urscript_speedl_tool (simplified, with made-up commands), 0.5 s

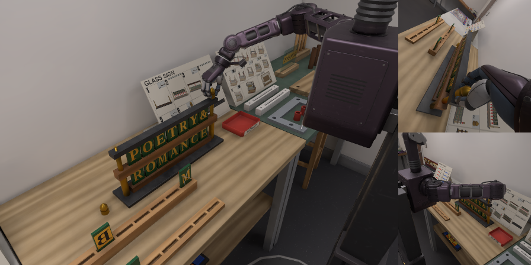R 45 502 970, 0 100 1, -85 1 -53, 18, tips 14 23 104, 20 52 105, 6 55 105, -8 33 52, -17 33 47. Base. Camera 729, -1 58 82, 100 1 0

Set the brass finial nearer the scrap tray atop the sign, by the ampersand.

speedl(in_tool([0.001, 0.001, 0.000, 0.02, 0.01, 1.01]), a=5)
rq_move(245)
set_thumb([0.000, 0.000, 0.000])
set_index([0.000, 0.000, 0.000])
set_middle([0.000, 0.000, 0.000])
set_ring([0.000, 0.000, 0.000])
set_little([0.000, 0.000, 0.000])
set_base([0.000, 0.000, 0.000])
